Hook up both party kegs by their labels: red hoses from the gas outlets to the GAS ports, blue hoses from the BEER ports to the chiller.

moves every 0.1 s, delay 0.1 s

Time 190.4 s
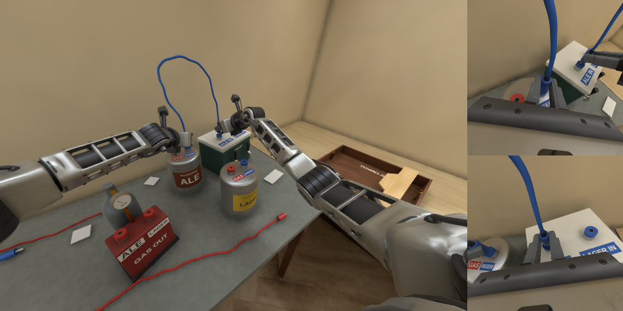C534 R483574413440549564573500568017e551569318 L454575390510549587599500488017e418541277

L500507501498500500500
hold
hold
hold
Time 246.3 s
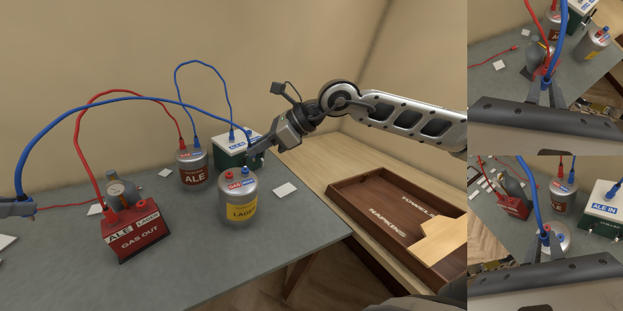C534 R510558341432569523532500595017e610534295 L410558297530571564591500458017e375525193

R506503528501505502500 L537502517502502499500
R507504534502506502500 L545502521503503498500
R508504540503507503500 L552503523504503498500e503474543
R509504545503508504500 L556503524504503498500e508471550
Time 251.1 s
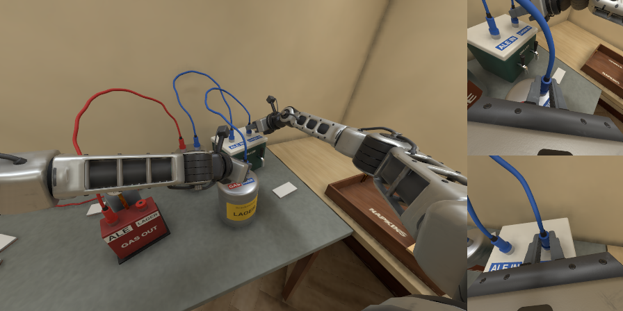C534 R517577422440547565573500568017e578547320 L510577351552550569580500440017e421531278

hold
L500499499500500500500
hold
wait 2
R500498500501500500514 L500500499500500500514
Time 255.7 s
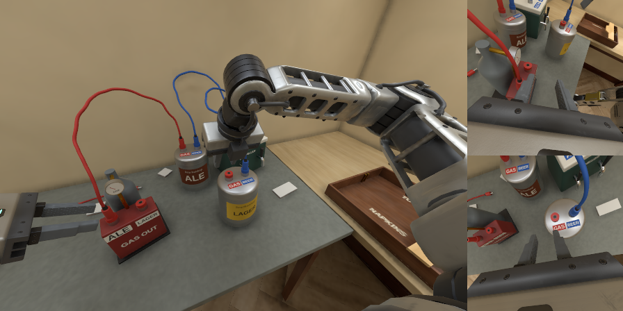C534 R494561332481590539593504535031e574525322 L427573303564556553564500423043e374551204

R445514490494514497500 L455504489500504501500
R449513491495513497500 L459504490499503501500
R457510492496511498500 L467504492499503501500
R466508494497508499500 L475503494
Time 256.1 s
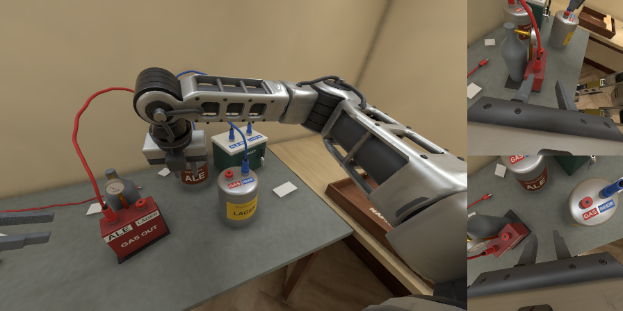C534 R468567327496594533599500512031e543524326 L405575297566557549559500420043e374549199

R480505496498505499500 L485502497500502500500
R493502498499502500500
R499500500 L500500500
hold
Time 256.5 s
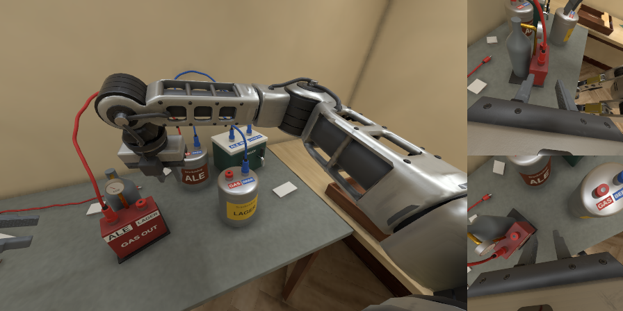C534 R461569326499595531600499505031e531524324 L400576296568557547557500418043e374549199

hold
B497500504
B491500513
B483500525
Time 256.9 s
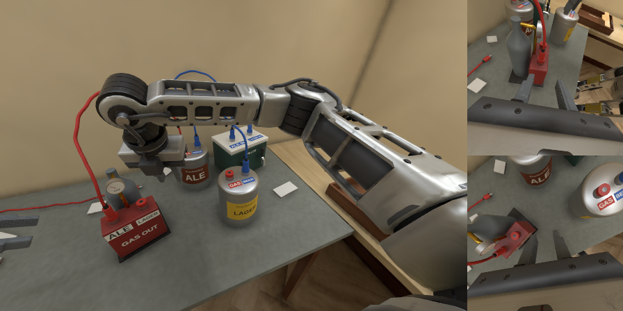C534 R460569326498595531600500506031e532524324 L400576296567557547558500418043e374549200

B474499537
R499499498 L499499498 B466498548
L500499498500499501500 B460498557
B455498564
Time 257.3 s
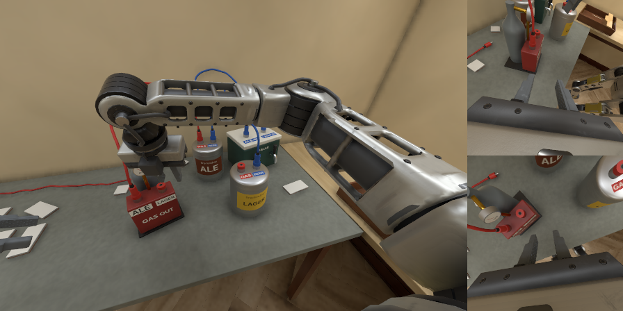C534 R460569326498595531600500506031e533524326 L400576296567557547558500418043e373549204

L500500499500500500500 B451497570
B449496575
B447496577
R500500500 L500500500 B447496577
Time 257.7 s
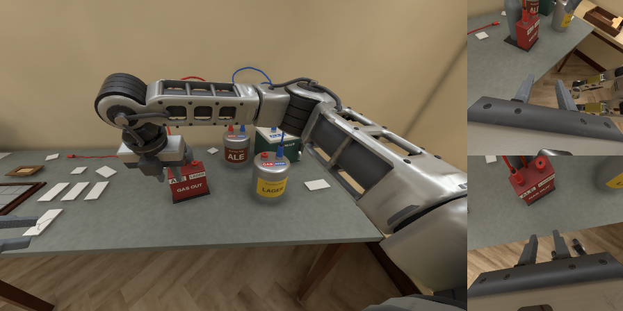C534 R460569326499595531600500506031e533524326 L400576296567557548558500419043e373548205

B448496575
B450497572
L501500501 B454497567
B459498560
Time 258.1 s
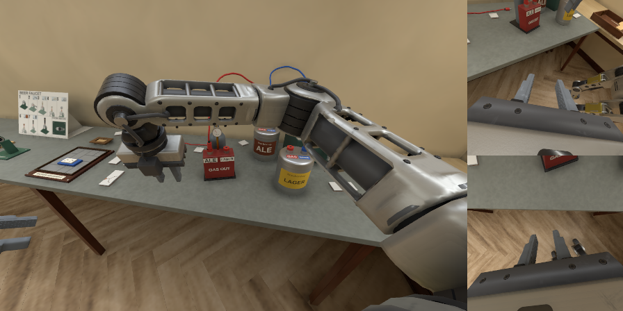C534 R460569326499595531600500506031e531524324 L400576296567557548558500419043e374549199

B465498551
B471499541
R501501501 L501500502 B479499530
B488500518
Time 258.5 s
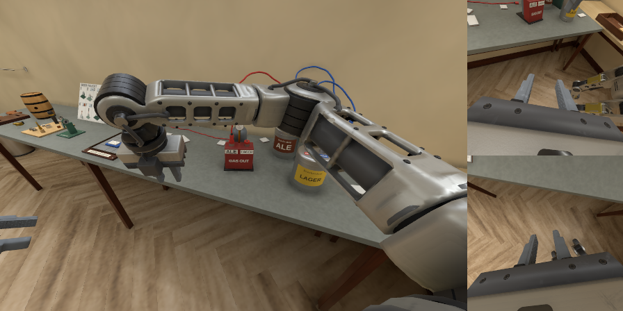C534 R460569326499595531600500506031e531524325 L400576296567557548558500419043e374549199

R501501502 B496500507
L500501502 B503500503
B509500504
B516500508
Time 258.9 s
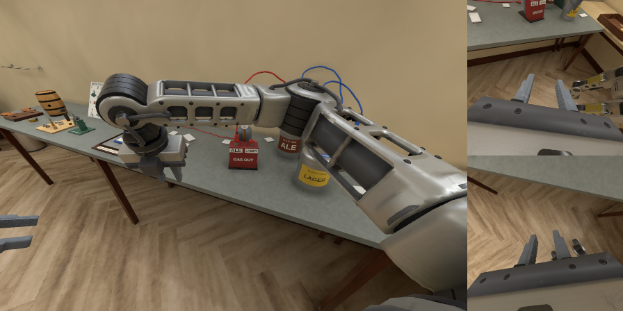C534 R460569326498595531600500506031e532524324 L400576296567557548558500419043e374549199

B522500512
B527501516
B533501519
B539501522
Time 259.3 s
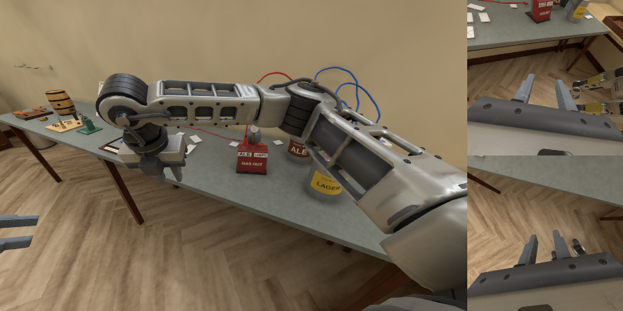C534 R460569326498595531600500506031e533524323 L400576296567557548558500419043e375549198

B544501524
B548501527
R499500500 B553501529
B557502532
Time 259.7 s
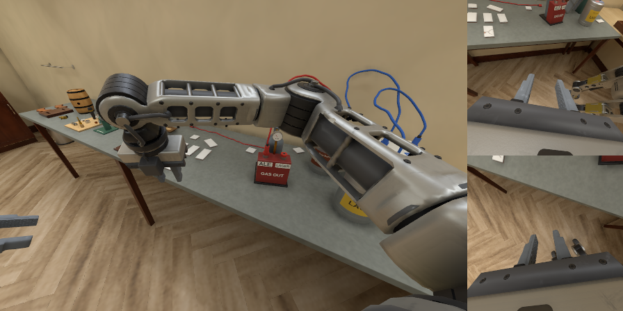C534 R460569326498595531600500506031e534524322 L400576296567557548558500419043e375549198

B561502534
B564502535
B567502537
B569503538
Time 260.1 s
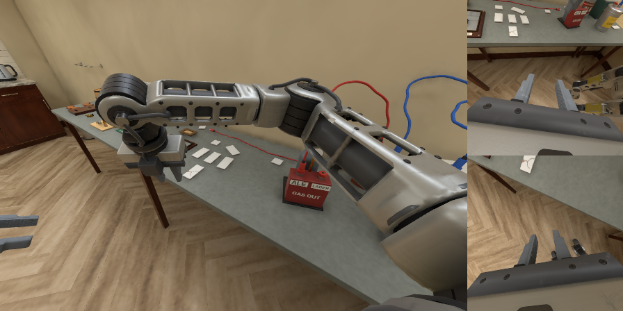C534 R460569326498595531600500506031e534524321 L400576296567557548558500419043e375549197

L499501499 B571503540
B572503540
L500500500 B573502541
B574502541
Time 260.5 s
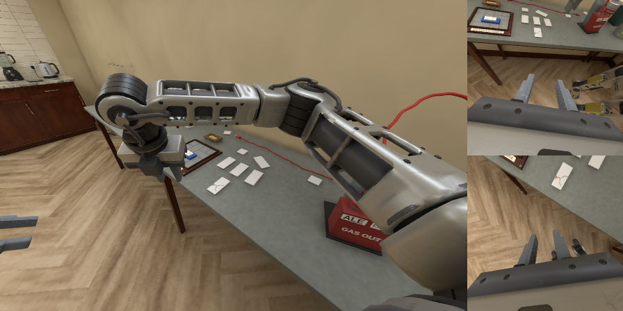C534 R460569326498595531600500506031e534524320 L400576296567557548558500419043e375549197

B574503541
B573503540
B571503539
B569502539
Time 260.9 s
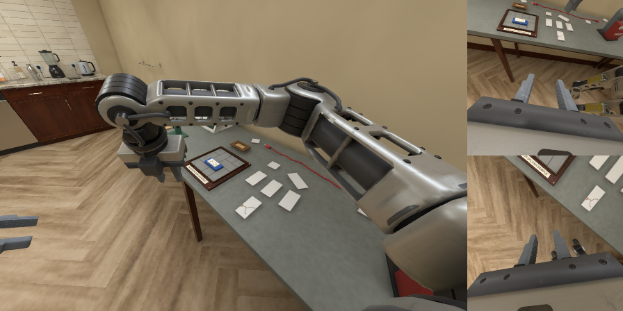C534 R460569326498595531600500506031e531524324 L400576296567557548558500419043e374549199

B567502538
B565502536
B562502534
B558502532
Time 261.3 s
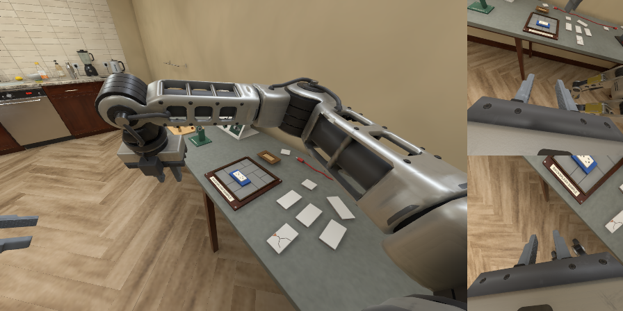C534 R460569326498595531600500506031e534524321 L400576296567557548558500419043e375549197

B554502530
B549501527
B544501524
B539501522
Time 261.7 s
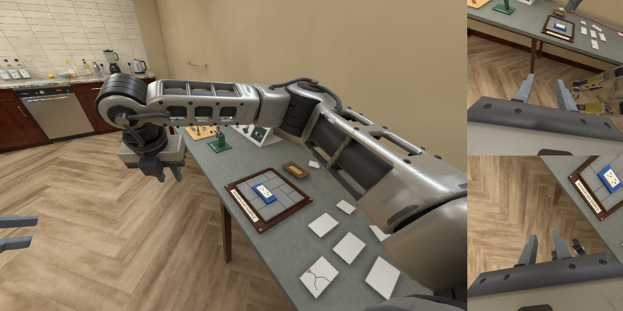C534 R460569326499595531600500506031e533524322 L400576296567557547558500419043e375549198

B534501519
B529500516
R501500500 L501500500 B523500513
B517500509
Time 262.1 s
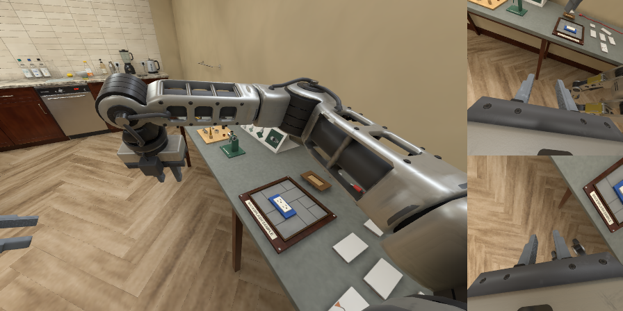C534 R460569326498595531600500506031e532524323 L400576296567557547558500419043e375549198

B510500506
hold
R501499499
hold
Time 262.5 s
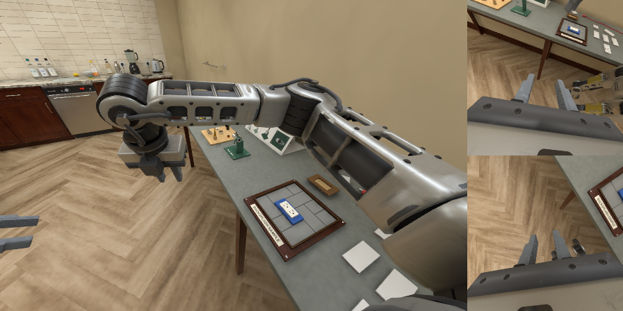C534 R460569326498595531600500506031e531524324 L400576296567557547558500418043e374549199

hold
hold
R512499503500505502500
R526498505500511504500
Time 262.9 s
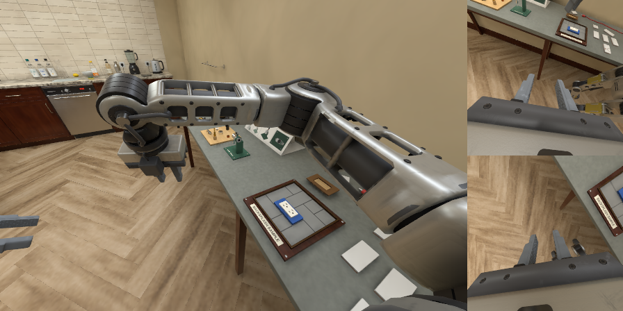C534 R461569326498595531600500505031e532524324 L400576296567557548558500419043e374549199

R539498509499517506500
R548497511499521507500
R556496512499524508500
R560496513499525509500
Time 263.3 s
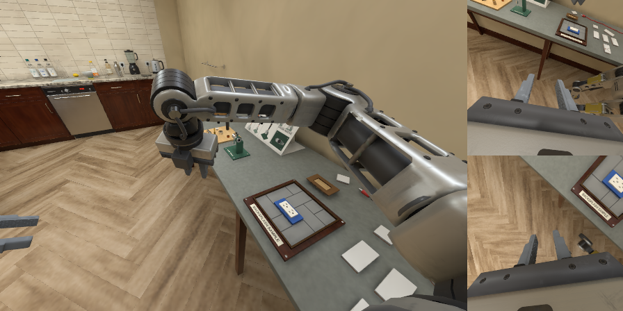C534 R479567330497595531597510478031e547526327 L400576296567557548558500419043e374549199

R561496514499526509500
R561497514499527508500
R561497513499527508500
R560497514500526509500
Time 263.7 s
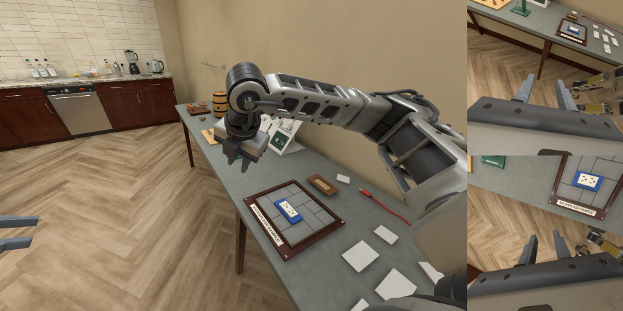C534 R502566335496595531582521446031e575529322 L400576296567557548558500419043e374549199

R561498514500526509500
R561500514499526509500
R561502514499527509500
R561504514499527509500
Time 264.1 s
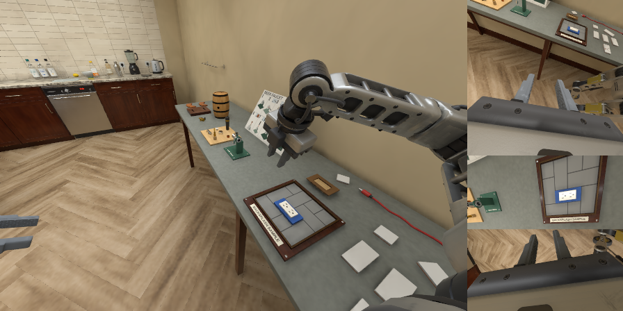C534 R529565341495595532551530420031e599532308 L400576296567557548558500419043e374549199

R561506514499527509500
R561509514499527509500
R560511513500526508500
R560513513500526508500
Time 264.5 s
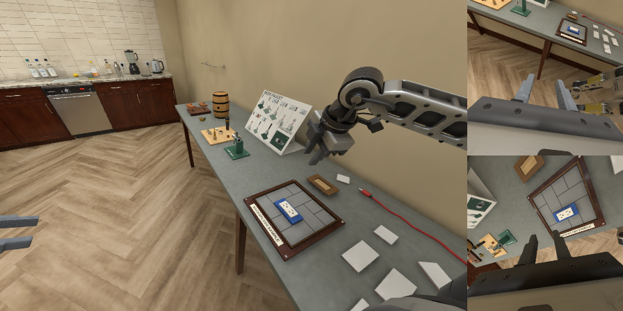C534 R558569347495594533505533406031e615533288 L400576296567557548558500419043e374549199

R559515514500527509500e513502467 Le500500501
R559517514499527509500
R558518513500526509500
R558520512500526509500
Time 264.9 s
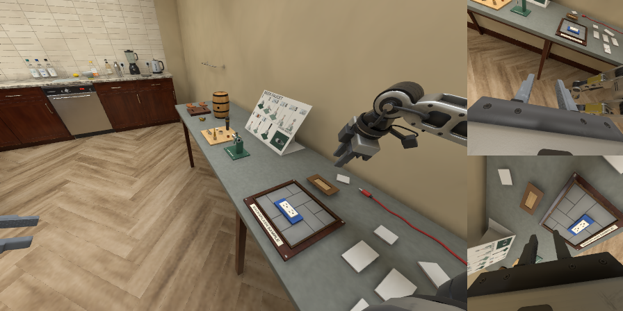C534 R584575353496594534464530412031e621533273 L400576296567557548558500419043e374549199

R558520513500526509500
R558519514499526509500
R558519513499526509500e501504502
R556519513500526509500
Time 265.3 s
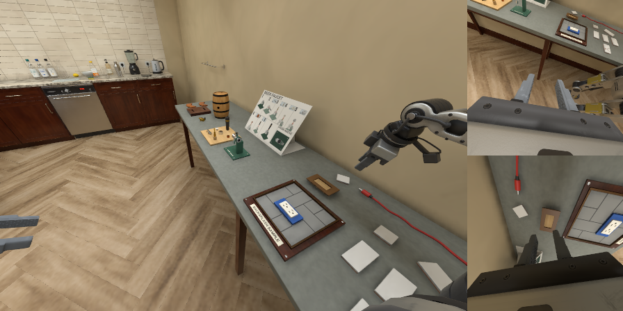C534 R610584358496594535429522433031e622533268 L400576296567557548558500419043e374549199

R550517512500523508500
R543515510500519506500
R531511507500514504500
R521507505500510503500
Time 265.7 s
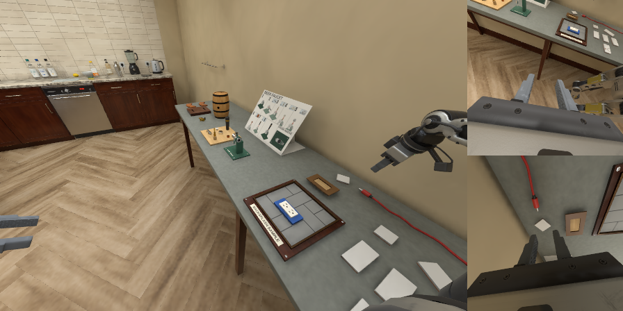C534 R631591363497593536409512459031e621534272 L400576296567557548558500419043e374549199

R511503503
R503501501500502500500
hold
hold
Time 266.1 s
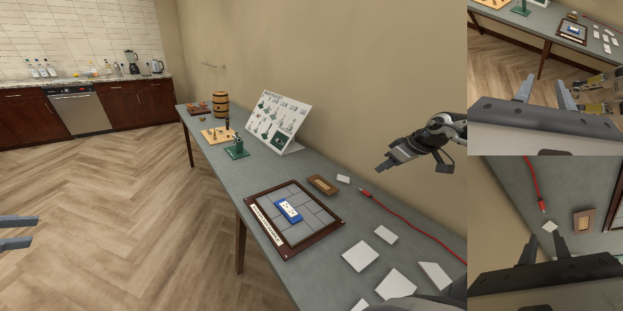C534 R635592364497593536407510466031e620534274 L400576296567557548558500419043e374549199

hold
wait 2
R502514501
R504529502500499500500
R506544503
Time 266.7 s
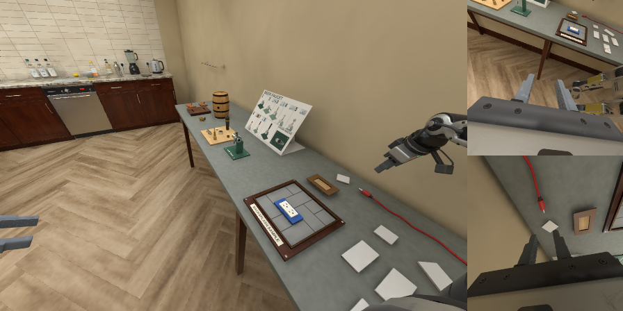C534 R635594364498593536407511466031e620534275 L400576296567557548558500419043e374549199

R507553503500499500500
R506554502500499500500
R505549502500499500500
R503537501
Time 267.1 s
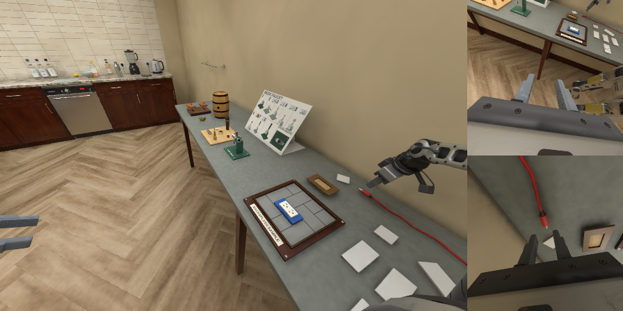C534 R637616365497593535407510464031e617536283 L400576296567557548558500419043e374549199

R501525500
R500512499
R500504500500500500469
hold
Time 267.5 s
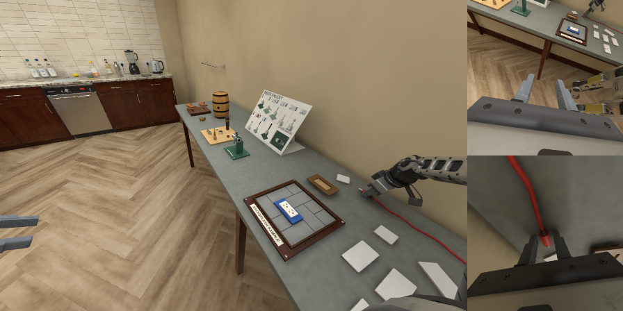C534 R638627365497593535407510464031e614539289 L400576296567557548558500419043e374549199

hold
hold
hold
hold
R498487501500497497500
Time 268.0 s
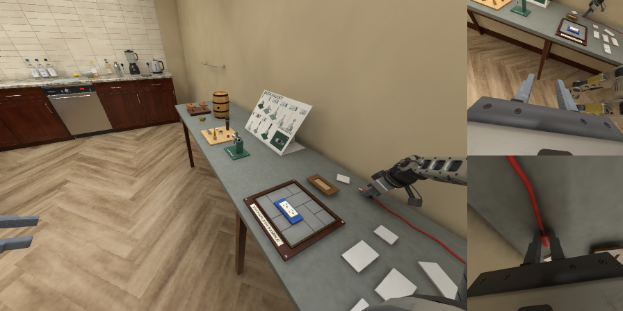C534 R638628365497593535407511464017e613539290 L400576296567557548558500419043e374549199

R496473501500493495500
R495459501501490492500
R495451502501488490500
R494448503500486489500
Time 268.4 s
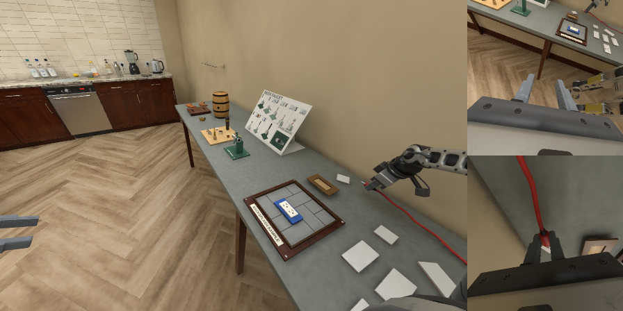C534 R637615366501593536414519453017e617536283 L400576296567557548558500419043e374549199

R493448502500485488500e507498482
R493451502501484486500e506500484
R493453502501483486500e505500489
R491456502500483486500e503498494
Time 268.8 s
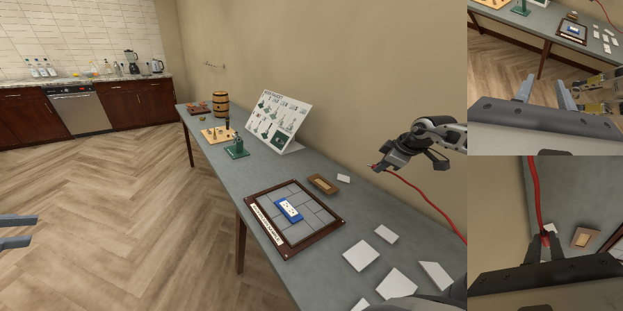C534 R634592367511592538432535436017e620534275 L400575296567557548558500418043e374549199

R490459502500483486500e502499496
R490461503501483486500e501500498
R490462503501484487500
R490463502500484487500
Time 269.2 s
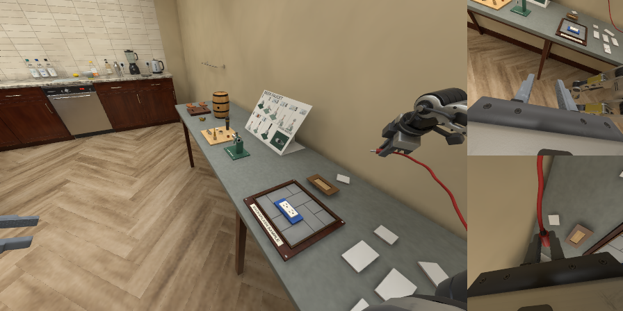C534 R630577367518589542455545423017e621534272 L400576296567557548558500419043e374549199

R489464502500483486500
R489464503501483486500
R489463503501484487500
R489463502500484487500
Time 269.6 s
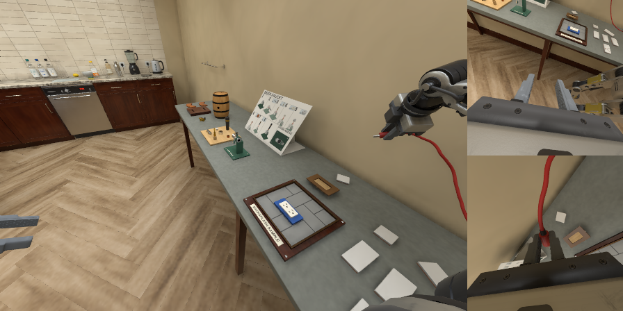C534 R625558368525584549489553416017e621534273 L400576296567557548558500419043e374549199

R488463502500483486500
R489462503501483486500
R489462503501483487500
R488461502501484487500
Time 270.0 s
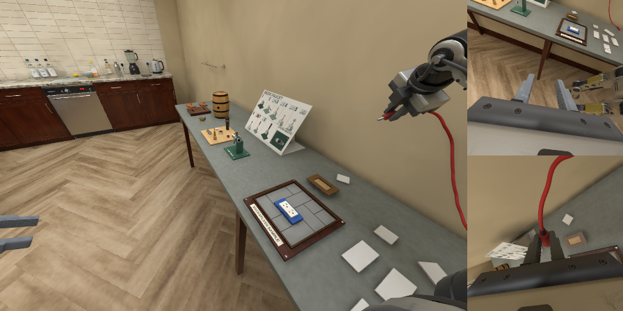C534 R620542370528578556521552417017e620533276 L400576296567557548558500419043e374549199

R488460502501484486500
R488460502501483486500
R489460502500483486500
R489458502500484486500
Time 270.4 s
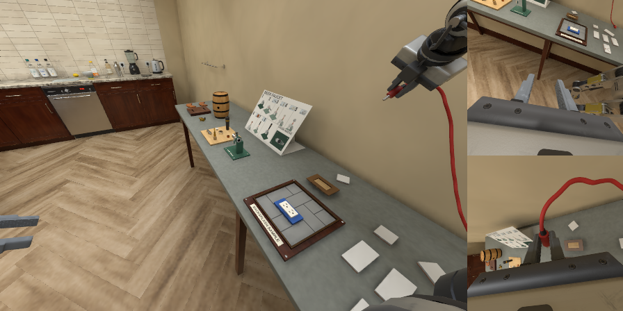C534 R615525370528571564551545427017e618532282 L400576296567557548558500419043e374549199

R488457502501484486500
R488457502501483486500
R488457501501483486500e487487518
R487458500501483486500
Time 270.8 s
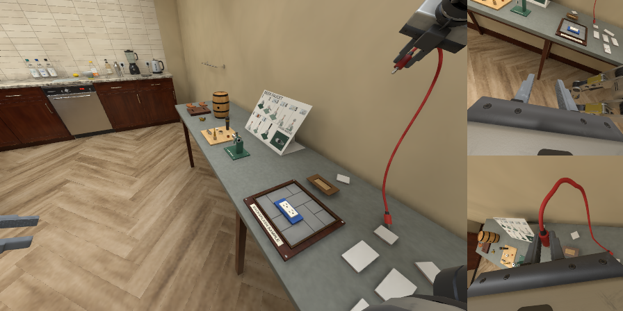C534 R610506371525566571575533443017e613529291 L400576296567557548558500419043e374549199

R485458499501483487500
R481461499501482488500
R478464497502482488500
R475468494502482489500
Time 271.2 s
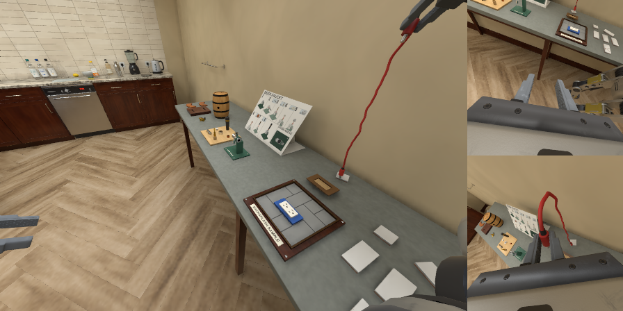C534 R602489371517561578592517466017e606521298 L400576296567557548558500419043e374549199

R471471491502481490500
R466475489501480492500
R462480487501479493500
R457486484501479495500e496490500
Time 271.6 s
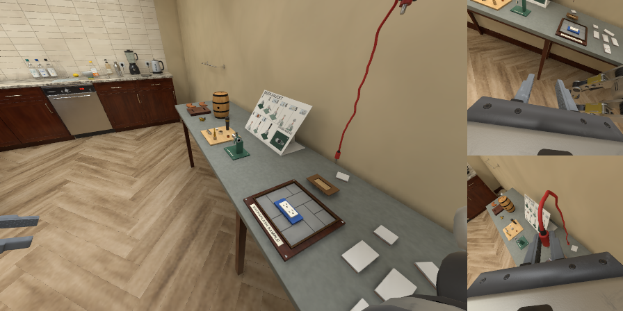C534 R589477366502558582600504494017e601514302 L400576296567557548558500419043e374549199

R453490481501479497500e499492497
R451495478501479499500e501495496
R448500476501479500500e501497498
R448502476500480500500e501497498
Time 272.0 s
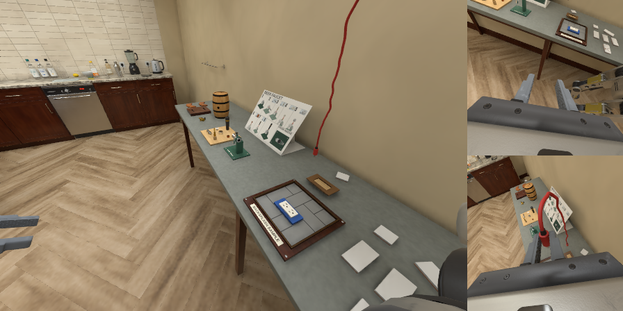C534 R568473358479557580597500526017e599510302 L400576296567557548558500419043e374549199

R448502476500482500500e498496500
R448502476500483501500
R448502476500484501500
R448501476499485500500
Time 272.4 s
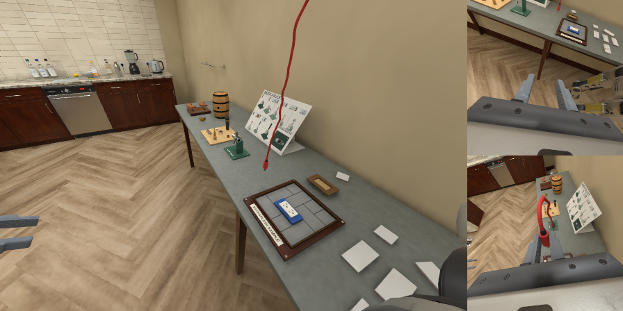C534 R546474348459557571586500550017e598509302 L400576296567557548558500419043e374549199

R449500477500486500500
R449500477500488501500
R450501477500490501500
R450500477500491500500e479487508
